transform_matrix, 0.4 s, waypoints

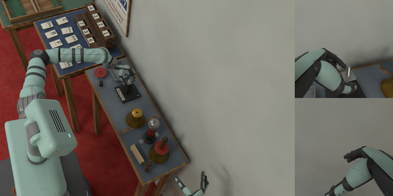R 542 -250 369, 20 93 -31, 98 -20 6, 81, tips 13 -10 103, 18 89 104, 3 90 105. L 547 360 107, 12 -71 -69, -99 -14 -2, 26, tips 13 -13 104, 13 -66 105, 5 -37 62. Base. Camera 167 -432 1416, 28 44 -85, 92 -36 12
right matrix: 0.006 0.979 0.205 0.542 0.318 -0.196 0.928 -0.250 0.948 0.059 -0.313 0.369; gripper: 0.081; thumb: 0.013 -0.010 0.103; index: 0.018 0.089 0.104; middle: 0.003 0.090 0.105
left matrix: 0.082 -0.990 0.117 0.547 -0.685 -0.141 -0.715 0.360 0.724 -0.022 -0.689 0.107; gripper: 0.026; thumb: 0.013 -0.013 0.104; index: 0.013 -0.066 0.105; middle: 0.005 -0.037 0.062
base: 0.000 0.000 0.000

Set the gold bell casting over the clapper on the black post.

right matrix: 0.006 0.979 0.205 0.542 0.318 -0.196 0.928 -0.250 0.948 0.060 -0.312 0.369
left matrix: 0.082 -0.990 0.117 0.545 -0.685 -0.141 -0.715 0.365 0.724 -0.022 -0.689 0.115; gripper: 0.036; thumb: 0.013 -0.004 0.104; index: 0.012 -0.075 0.105
